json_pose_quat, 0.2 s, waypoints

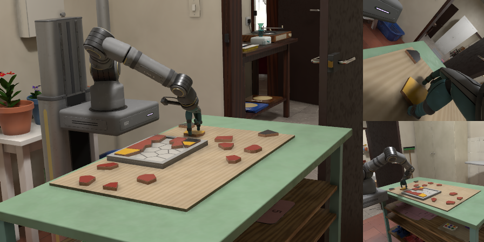R 424 36 28, 0 2 -100, -6 100 2, 38, tips 13 4 105, 13 73 105, 5 36 62. Base. Camera 1456 -1722 552, -51 83 -23, 86 52 -4
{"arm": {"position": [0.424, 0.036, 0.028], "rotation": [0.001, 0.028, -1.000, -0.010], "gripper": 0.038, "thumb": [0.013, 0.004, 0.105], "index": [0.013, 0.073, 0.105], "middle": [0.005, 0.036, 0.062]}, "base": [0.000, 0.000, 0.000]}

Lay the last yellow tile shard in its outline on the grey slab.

{"arm": {"position": [0.423, 0.035, 0.023], "rotation": [0.002, 0.025, -1.000, -0.011], "gripper": 0.015, "thumb": [0.013, 0.011, 0.105], "index": [0.013, 0.062, 0.105], "middle": [0.006, 0.037, 0.062]}}
